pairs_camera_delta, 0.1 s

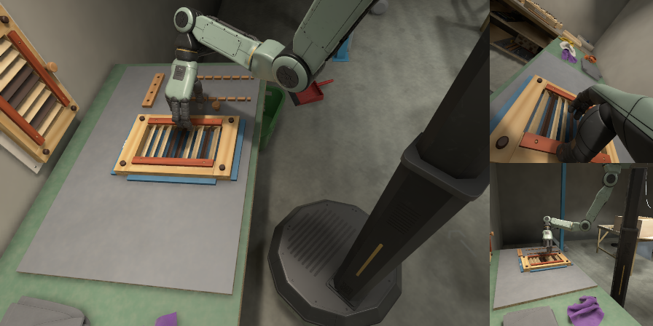R -161 -151 915, 8 61 79, -38 75 -54, 66, tips 19 13 149, 31 102 150, 8 95 150, -13 48 80. Base. Camera 746, -10 -58 -81

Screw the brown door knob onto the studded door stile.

position x=+20 y=-35 z=+22 rotation rx=+0.9 ry=+3.4 rz=+4.2 grip=-16 thumb thumb_x=+0 thumb_y=+10 thumb_z=+0 index index_x=+0 index_y=-11 index_z=+0 middle middle_x=+0 middle_y=-5 middle_z=+0 ring ring_x=+0 ring_y=+0 ring_z=+0 | base forward=+0 left=+0 turn_left=+0.0
